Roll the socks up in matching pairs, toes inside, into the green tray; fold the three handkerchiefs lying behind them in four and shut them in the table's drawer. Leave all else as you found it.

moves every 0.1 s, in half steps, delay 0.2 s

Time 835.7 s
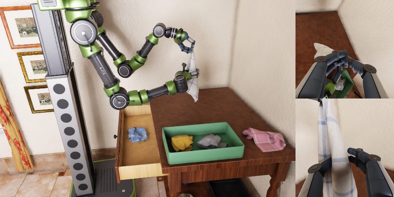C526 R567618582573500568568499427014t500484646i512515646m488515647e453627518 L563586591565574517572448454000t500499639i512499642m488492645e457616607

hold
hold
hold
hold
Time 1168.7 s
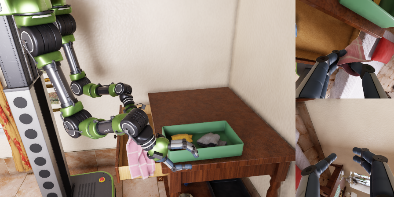C526 R528633399594532486533406507040t500471645i512528647m488528646e416626457 L474671504518596480531475408000t500501643i512496647m488496648e386631577

hold
hold
hold
hold
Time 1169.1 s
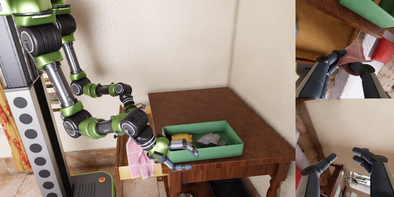C526 R528633399594532486533406507040t500471645i512528647m488528646e416626457 L474671504518596480531475408000t500501643i512496647m488496648e386631577

hold
hold
hold
L497502508500502500500
L498506514500504500500
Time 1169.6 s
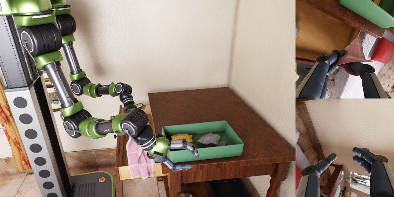C526 R528633399594532486533406507040t500471645i512528647m488528646e416626457 L474671504518596480531475408000t500501643i512496647m488496648e386631577

L496510524498506500500
L496514530496508499500
L495518536496510499500
L494520540496512499500
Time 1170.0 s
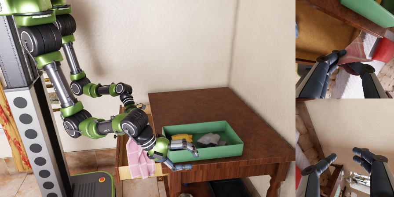C526 R528633399594532486533406507040t500471645i512528647m488528646e416626457 L474672506518596480529475408000t500501643i512496647m488496648e385631578

L494522542496514499500
L494522542496514499500
L494524540494512499500
L494524538496510499500
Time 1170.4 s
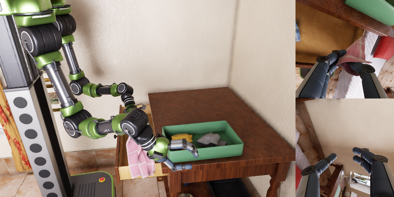C526 R528633399594532486533406507040t500471645i512528647m488528646e416626457 L473675512517596476523473407000t500501643i512496647m488496648e383631580

L494528538496508499500
L494528538496508499500
L494530538494508499500
L496530538494508497500
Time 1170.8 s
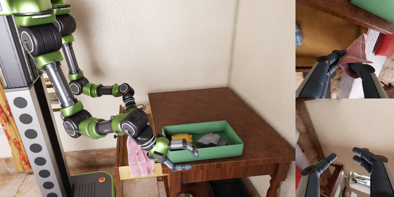C526 R528633399594532486533406507040t500471645i512528647m488528646e416626456 L473679517516595473518471406000t500501643i512496647m488496648e381632582

L496528538494508497500
L494528538496508499500
L494528538496508499500
L494528538496508499500
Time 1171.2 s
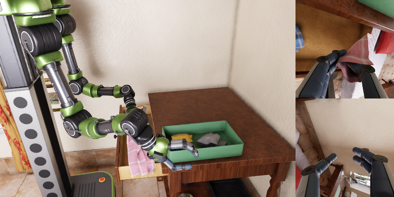C526 R528633399594532486533406507040t500471645i512528647m488528646e416626456 L472684523515594470514468406000t500501643i512496647m488496648e380632583

L496528540496508499500
L494526540496508499500
L494524540496508499500
L494524542496508499500
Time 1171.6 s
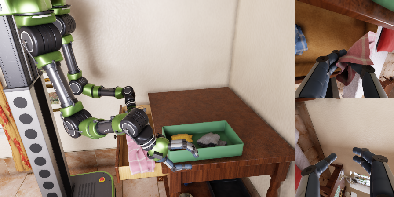C526 R528633399594532486533406507040t500471645i512528647m488528646e416626456 L472689528514593467510466407000t500501643i512496647m488496648e379632584

L494522540496508499500
L496522542496508499500
L496522542
L496522542498506500500
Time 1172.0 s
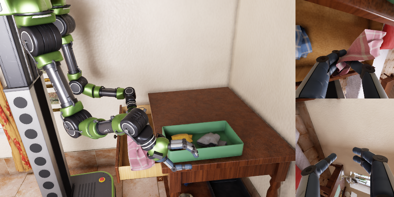C526 R528633399594532486533406507040t500471645i512528647m488528646e416626456 L471693534513593464506464407000t500501643i512496647m488496648e379632584

L494520542
L494518542
L494518542
L494516540
